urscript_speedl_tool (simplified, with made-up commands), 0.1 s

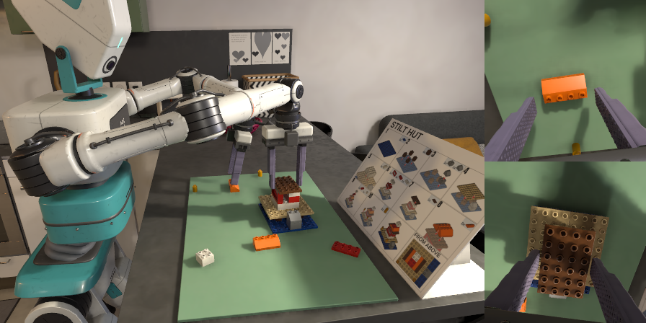R 117 405 857, 1 100 0, 98 -1 20, 69. L -39 459 1032, -21 98 -3, 14 0 -99, 79. Base. Camera 1415, -1 37 93, 100 2 0

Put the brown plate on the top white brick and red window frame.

right: speedl(in_tool([0.000, 0.000, 0.000, 0.00, 0.00, 0.00]), a=5)
right: rq_move(104)
left: speedl(in_tool([0.000, 0.000, 0.000, 0.00, 0.00, 0.00]), a=5)
left: rq_move(97)
set_base([0.000, 0.000, 0.00])
